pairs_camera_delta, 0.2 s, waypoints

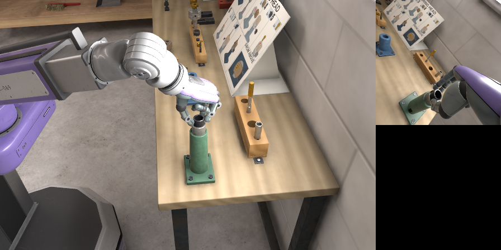R 23 -17 806, 3 75 66, 89 -32 32, 21, tips 14 29 121, 24 63 123, 6 66 122, -7 29 64, -17 31 56. Camera 705, -3 -74 -67

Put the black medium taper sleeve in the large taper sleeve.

position x=+0 y=+0 z=+0 grip=+7 thumb thumb_x=+0 thumb_y=-4 thumb_z=+0 index index_x=+0 index_y=+4 index_z=+0 middle middle_x=+0 middle_y=+4 middle_z=+0 ring ring_x=+0 ring_y=+0 ring_z=-1 little little_x=+0 little_y=+0 little_z=+1
